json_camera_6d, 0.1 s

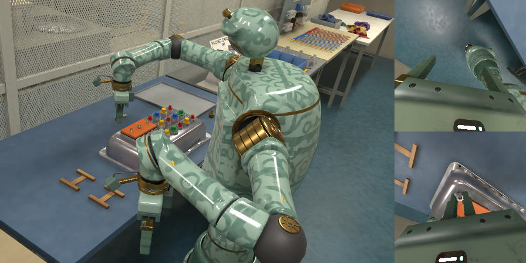R -285 -48 1419, -15 86 48, -23 -51 83, 15. L -111 220 877, -14 86 48, -1 -49 87, 110. Base. Camera 839, 15 -86 -48
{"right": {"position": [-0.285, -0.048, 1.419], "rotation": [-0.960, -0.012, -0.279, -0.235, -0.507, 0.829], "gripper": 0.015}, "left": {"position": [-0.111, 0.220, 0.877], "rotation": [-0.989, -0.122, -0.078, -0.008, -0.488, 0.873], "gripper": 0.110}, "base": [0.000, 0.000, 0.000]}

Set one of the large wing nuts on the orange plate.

{"right": {"position": [-0.245, -0.038, 1.414], "rotation": [-0.981, -0.051, -0.189, -0.139, -0.502, 0.854], "gripper": 0.009}, "left": {"position": [-0.111, 0.220, 0.877], "rotation": [-0.989, -0.123, -0.078, -0.008, -0.487, 0.873], "gripper": 0.110}, "base": [0.000, 0.000, 0.000]}
